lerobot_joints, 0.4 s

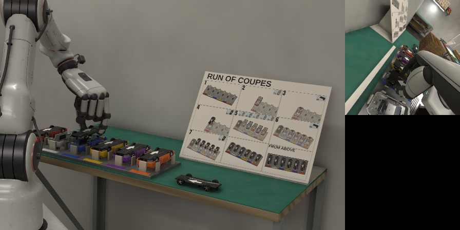R joints -60 19 93 -67 110 92, 418 368 70, 1 -2 -100, 48 -88 2, 26, tips 21 34 176, 22 98 178, 9 64 89, -14 61 80, -31 60 72. Torso joints 346. Base. Camera -260 -1224 497, 51 83 -21, 86 -51 5
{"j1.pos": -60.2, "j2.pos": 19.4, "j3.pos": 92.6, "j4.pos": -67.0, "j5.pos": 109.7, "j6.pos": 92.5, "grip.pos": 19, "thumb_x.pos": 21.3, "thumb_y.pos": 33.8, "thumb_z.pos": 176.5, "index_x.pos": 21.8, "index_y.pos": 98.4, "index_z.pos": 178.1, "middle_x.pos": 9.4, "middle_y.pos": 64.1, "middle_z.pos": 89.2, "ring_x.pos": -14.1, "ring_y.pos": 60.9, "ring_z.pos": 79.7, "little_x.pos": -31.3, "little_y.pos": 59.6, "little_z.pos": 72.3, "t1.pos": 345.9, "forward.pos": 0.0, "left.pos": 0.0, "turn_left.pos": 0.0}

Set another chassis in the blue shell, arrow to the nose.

{"j1.pos": -59.9, "j2.pos": 20.6, "j3.pos": 92.7, "j4.pos": -65.6, "j5.pos": 108.1, "j6.pos": 94.6, "grip.pos": 8, "thumb_x.pos": 23.0, "thumb_y.pos": 49.7, "thumb_z.pos": 173.8, "index_x.pos": 23.6, "index_y.pos": 83.2, "index_z.pos": 174.9, "middle_x.pos": 9.5, "middle_y.pos": 63.3, "middle_z.pos": 89.9, "ring_x.pos": -14.3, "ring_y.pos": 61.2, "ring_z.pos": 79.4, "little_x.pos": -30.8, "little_y.pos": 59.7, "little_z.pos": 72.5, "t1.pos": 346.0, "forward.pos": 0.1, "left.pos": 0.0, "turn_left.pos": 0.0}
